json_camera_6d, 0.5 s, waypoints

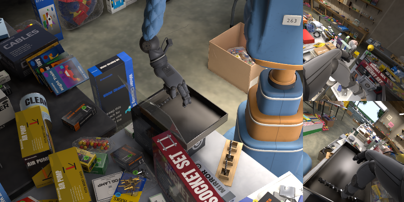R 92 -24 1478, 10 70 70, 64 50 -59, 96, tips 17 -12 122, 29 105 124, 6 105 124, -13 40 66. L 616 -31 1094, -82 29 49, 5 -82 57, 96, tips 17 13 122, 29 -106 124, 6 -107 125, -18 -107 121. Camera 1311, -6 -70 -71
{"right": {"position": [0.092, -0.024, 1.478], "rotation": [0.763, -0.508, 0.400, 0.639, 0.498, -0.586], "gripper": 0.096, "thumb": [0.017, -0.012, 0.122], "index": [0.029, 0.105, 0.124], "middle": [0.006, 0.105, 0.124], "ring": [-0.013, 0.040, 0.066]}, "left": {"position": [0.616, -0.031, 1.094], "rotation": [-0.567, -0.496, -0.658, 0.048, -0.817, 0.575], "gripper": 0.096, "thumb": [0.017, 0.013, 0.122], "index": [0.029, -0.106, 0.124], "middle": [0.006, -0.107, 0.125], "ring": [-0.018, -0.107, 0.121]}}

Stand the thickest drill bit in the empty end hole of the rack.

{"right": {"position": [0.081, -0.019, 1.484], "rotation": [0.759, -0.495, 0.422, 0.648, 0.512, -0.565], "gripper": 0.096, "thumb": [0.017, -0.012, 0.122], "index": [0.029, 0.104, 0.124], "middle": [0.006, 0.105, 0.124], "ring": [-0.013, 0.041, 0.066]}, "left": {"position": [0.617, -0.031, 1.093], "rotation": [-0.566, -0.496, -0.658, 0.048, -0.817, 0.575], "gripper": 0.096, "thumb": [0.017, 0.013, 0.122], "index": [0.029, -0.106, 0.124], "middle": [0.006, -0.107, 0.125], "ring": [-0.018, -0.107, 0.121]}}
